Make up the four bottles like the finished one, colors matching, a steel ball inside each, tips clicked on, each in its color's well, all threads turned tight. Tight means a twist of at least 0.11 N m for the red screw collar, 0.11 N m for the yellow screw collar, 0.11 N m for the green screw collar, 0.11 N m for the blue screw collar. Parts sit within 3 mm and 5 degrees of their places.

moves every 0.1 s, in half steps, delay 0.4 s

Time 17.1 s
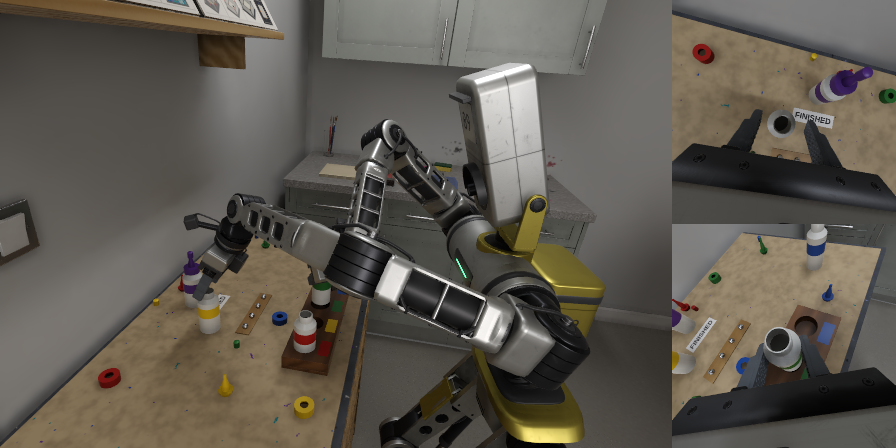C523 R496621443468569566590500543042e528543465 L435619423455589508517500599060e511568368

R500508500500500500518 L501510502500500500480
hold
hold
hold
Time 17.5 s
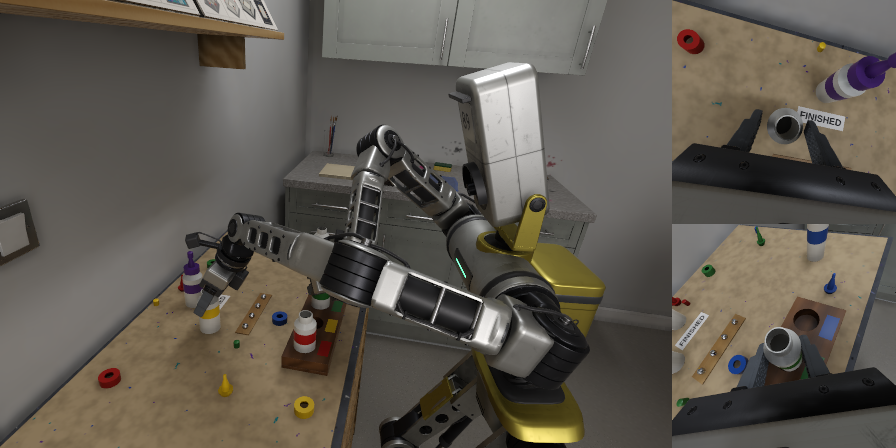C523 R496629443468568566590500543042e525546463 L435630423455589508517500599060e510571368

hold
hold
R500496500 L502498499
R500478500 L510482499500506500500
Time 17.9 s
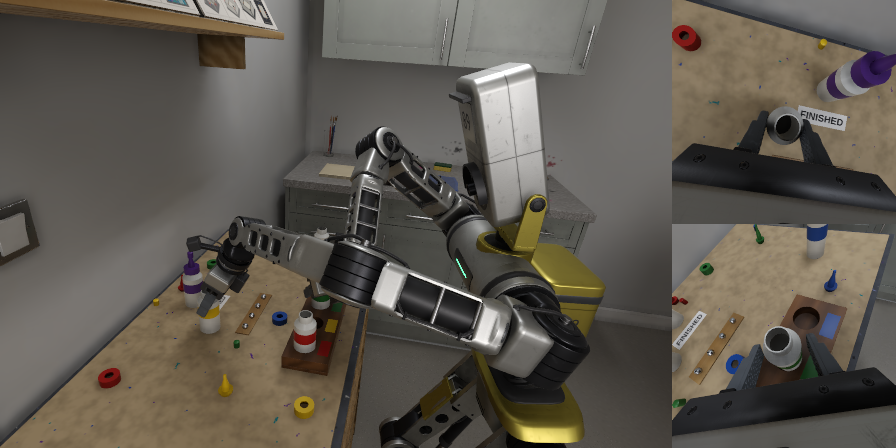C523 R496630444468568566590500543060e525547463 L435631423455589508517500599043e509571368

R500454503 L523466502499512498500
R501438510497500500500 L549460502499524496500
R500436524493500498500 L575466501498536494500
R499454551485500492500 L589474499498544494500
R499478578477500489500 L596482501498548494500
